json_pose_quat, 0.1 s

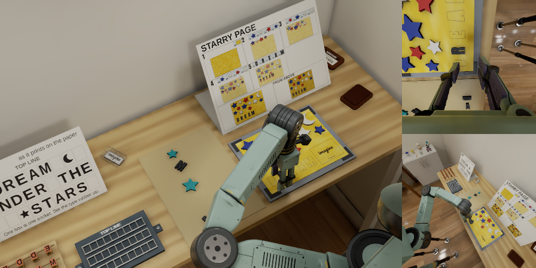R 580 -90 910, -4 1 -100, -97 23 4, 40. Base. Camera 112 531 2147, 48 -36 -80, -65 -76 -5
{"arm": {"position": [0.580, -0.090, 0.910], "rotation": [0.012, 0.622, -0.783, -0.015], "gripper": 0.040}, "base": [0.000, 0.000, 0.000]}

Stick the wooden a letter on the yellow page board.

{"arm": {"position": [0.591, -0.048, 0.917], "rotation": [0.012, 0.638, -0.770, -0.013]}}
